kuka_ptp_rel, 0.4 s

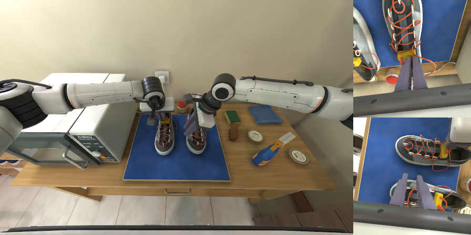R joints 83 35 -93 102 85 -65 -24, 467 -46 159, 9 33 -94, 99 2 10, 22. L joints 83 23 -95 92 -119 75 -104, 559 74 143, 38 0 -92, -3 100 -1, 5. Torso joints 362. Base. Head 0 49. Camera 148 0 608, 66 0 -75, 0 -100 0

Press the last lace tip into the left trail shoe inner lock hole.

R: PTP_REL {A1 -0.01, A2 -0.02, A3 0.00, A4 -0.08, A5 0.04, A6 0.00, A7 -0.06}
L: PTP_REL {A1 -0.12, A2 -0.11, A3 -0.08, A4 -0.18, A5 -0.05, A6 -0.12, A7 -0.01}
L: GRIP(19.8)
